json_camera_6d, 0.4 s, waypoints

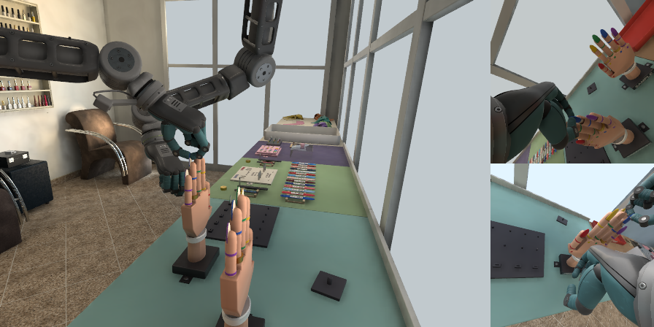R -191 82 753, -8 94 34, 68 30 -67, 6, tips 18 32 106, 18 62 108, 7 43 75, -10 40 66. L -111 -9 607, 13 82 56, -97 -2 24, 0, tips 17 -39 106, 19 -51 108, 6 -45 63, -10 -43 56. Camera 425, 2 -96 -28
{"right": {"position": [-0.191, 0.082, 0.753], "rotation": [0.729, -0.180, 0.661, 0.681, 0.297, -0.670], "gripper": 0.006, "thumb": [0.018, 0.032, 0.106], "index": [0.018, 0.062, 0.108], "middle": [0.007, 0.043, 0.075], "ring": [-0.010, 0.040, 0.066]}, "left": {"position": [-0.111, -0.009, 0.607], "rotation": [-0.210, 0.574, -0.791, -0.970, -0.019, 0.244], "gripper": 0.000, "thumb": [0.017, -0.039, 0.106], "index": [0.019, -0.051, 0.108], "middle": [0.006, -0.045, 0.063], "ring": [-0.010, -0.043, 0.056]}}

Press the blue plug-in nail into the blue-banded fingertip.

{"right": {"position": [-0.191, 0.082, 0.753], "rotation": [0.729, -0.180, 0.661, 0.681, 0.297, -0.670], "gripper": 0.006, "thumb": [0.018, 0.031, 0.106], "index": [0.018, 0.061, 0.108], "middle": [0.007, 0.043, 0.075], "ring": [-0.010, 0.040, 0.066]}, "left": {"position": [-0.110, -0.007, 0.608], "rotation": [-0.210, 0.574, -0.791, -0.970, -0.019, 0.244], "gripper": 0.000, "thumb": [0.018, -0.045, 0.103], "index": [0.020, -0.044, 0.104], "middle": [0.006, -0.044, 0.063], "ring": [-0.010, -0.043, 0.056]}}
